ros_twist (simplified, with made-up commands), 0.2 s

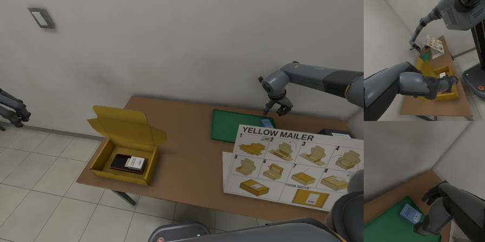R 576 -538 868, 0 1 -100, -6 -100 -1, 59, tips 17 9 124, 27 85 125, 6 85 125, -13 40 66. L 435 431 1087, 1 -16 -99, -13 98 -16, 33, tips 89 -17 100, 25 -63 125, 6 -71 126, -13 -51 118. Base. Head -7 49. Camera 128 -9 1380, 66 -8 -75, -12 -99 0

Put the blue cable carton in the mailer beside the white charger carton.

right_twist: {linear: {x: -0.012, y: -0.094, z: -0.005}, angular: {x: -0.03, y: 0.01, z: -0.20}}
right_gripper: {position: 0.059}
right_thumb: {thumb_x: 0.000, thumb_y: 0.000, thumb_z: 0.000}
right_index: {index_x: 0.000, index_y: 0.000, index_z: 0.000}
right_middle: {middle_x: 0.000, middle_y: 0.000, middle_z: 0.000}
right_ring: {ring_x: 0.000, ring_y: 0.000, ring_z: 0.000}
left_twist: {linear: {x: 0.000, y: 0.000, z: 0.000}, angular: {x: 0.00, y: 0.00, z: 0.00}}
left_gripper: {position: 0.033}
left_thumb: {thumb_x: 0.000, thumb_y: 0.000, thumb_z: 0.000}
left_index: {index_x: 0.000, index_y: 0.000, index_z: 0.000}
left_middle: {middle_x: 0.000, middle_y: 0.000, middle_z: 0.000}
left_ring: {ring_x: 0.000, ring_y: 0.000, ring_z: 0.000}
cmd_vel: {linear: {x: 0.000, y: 0.000}, angular: {z: 0.00}}
head: {pan: 0.00, tilt: 0.00}
